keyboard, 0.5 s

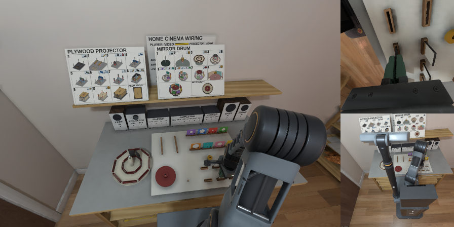R 277 670 323, 0 100 1, -10 -1 100, 3. Base. Head -6 39. Camera 740, 0 63 78, 100 0 0

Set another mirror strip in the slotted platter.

> a60 r34 w10 i1 e21 l1 x3
